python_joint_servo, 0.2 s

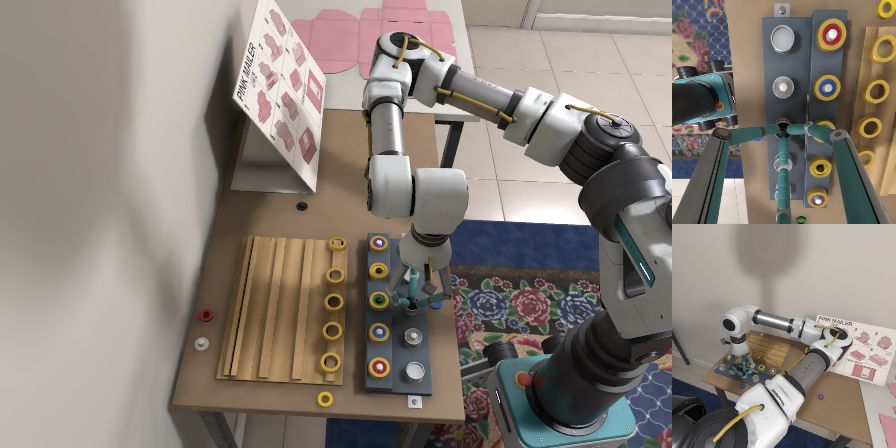R joints 111 42 -87 123 -82 94 -58, 426 -84 42, 0 0 -100, 76 -65 0, 12, tips 0 -14 199, 10 6 200, -10 6 200. Torso joints 163. Camera 651 394 907, -10 -61 -79, -99 14 2
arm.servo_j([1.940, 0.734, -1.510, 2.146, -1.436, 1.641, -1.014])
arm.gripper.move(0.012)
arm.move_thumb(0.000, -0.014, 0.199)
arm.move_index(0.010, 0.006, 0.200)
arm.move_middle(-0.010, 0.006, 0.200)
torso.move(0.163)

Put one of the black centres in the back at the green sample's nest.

arm.servo_j([1.939, 0.735, -1.511, 2.147, -1.438, 1.640, -1.014])
arm.gripper.move(0.000)
arm.move_thumb(0.000, -0.014, 0.198)
arm.move_index(0.010, 0.006, 0.199)
arm.move_middle(-0.010, 0.006, 0.199)
